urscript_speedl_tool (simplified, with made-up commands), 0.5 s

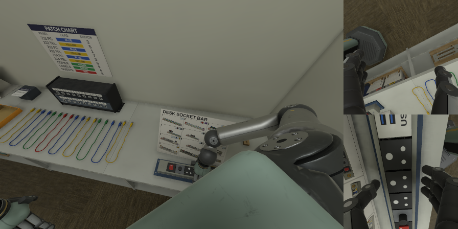R 153 782 230, -1 100 0, -18 0 -98, 78, tips 0 -49 145, 23 47 147, 0 47 147, -23 47 147. L -504 628 33, 1 100 0, -71 1 70, 126, tips 0 76 145, 23 -74 147, 0 -74 147, -23 -74 147. Base. Head -30 50. Camera 839, 0 77 64, 100 0 0

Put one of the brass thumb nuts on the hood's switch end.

right: speedl(in_tool([-0.001, 0.002, -0.087, 0.00, 0.00, 0.00]), a=5)
right: rq_move(98)
right: set_thumb([0.000, 0.000, 0.000])
right: set_index([0.000, 0.000, 0.000])
right: set_middle([0.000, 0.000, 0.000])
right: set_ring([0.000, 0.000, 0.000])
left: speedl(in_tool([0.000, 0.000, 0.000, 0.00, 0.00, 0.00]), a=5)
left: rq_move(0)
left: set_thumb([0.000, 0.000, 0.000])
left: set_index([0.000, 0.000, 0.000])
left: set_middle([0.000, 0.000, 0.000])
left: set_ring([0.000, 0.000, 0.000])
set_base([0.000, 0.000, 0.000])
set_head([0.00, 0.00])
